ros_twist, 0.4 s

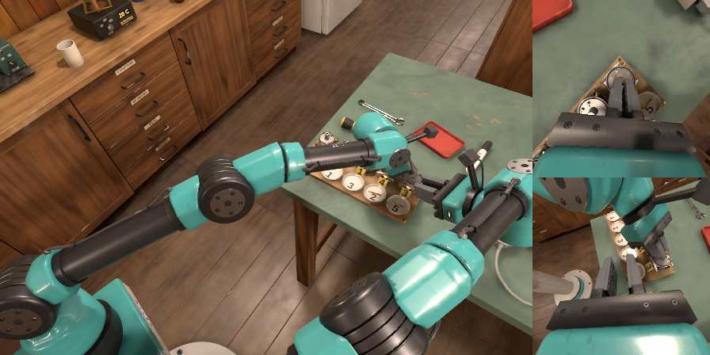R 807 -190 1025, 0 90 -43, 100 0 0, 18. L 897 -113 928, 43 -42 -80, -70 -72 1, 4. Camera 293 -331 1692, 33 50 -80, 75 -65 -9

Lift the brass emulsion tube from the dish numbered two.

right_twist: {linear: {x: 0.000, y: 0.000, z: 0.000}, angular: {x: 0.00, y: 0.00, z: 0.00}}
right_gripper: {position: 0.018}
left_twist: {linear: {x: 0.000, y: 0.000, z: 0.002}, angular: {x: -0.01, y: 0.00, z: -0.01}}
left_gripper: {position: 0.016}
